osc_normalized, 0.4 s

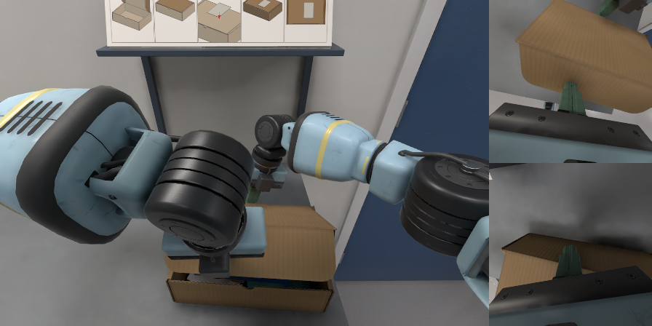R 612 -12 69, -9 27 -96, 20 -94 -28, 0. L 393 33 188, 34 1 -94, 3 -100 0, 0. Base. Head 0 36. Camera 181 0 511, 81 0 -59, 0 -100 0

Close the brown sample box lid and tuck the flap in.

[-0.088, 0.012, 0.000, 0.011, -0.008, 0.029, 0.91, -0.049, -0.011, -0.084, -0.001, 0.005, 0.032, 0.91, 0.000, 0.000, 0.000, 0.000, 0.000]
